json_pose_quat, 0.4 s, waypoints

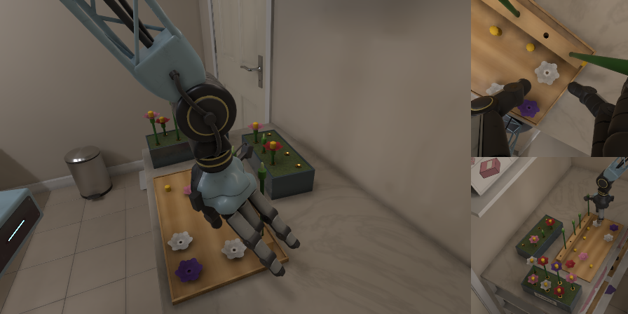R 582 101 90, 11 8 -99, 67 -75 1, 60, tips 0 -43 176, 30 122 159, 0 41 178, -30 125 157. Camera 543 -266 479, 13 85 -51, 98 -18 -5
{"arm": {"position": [0.582, 0.101, 0.090], "rotation": [0.019, -0.932, -0.356, -0.066], "gripper": 0.060, "thumb": [0.000, -0.043, 0.176], "index": [0.030, 0.122, 0.159], "middle": [0.000, 0.041, 0.178], "ring": [-0.030, 0.125, 0.157]}}

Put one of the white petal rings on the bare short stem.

{"arm": {"position": [0.585, 0.108, 0.038], "rotation": [0.018, -0.932, -0.357, -0.069], "gripper": 0.061, "index": [0.030, 0.126, 0.156]}}
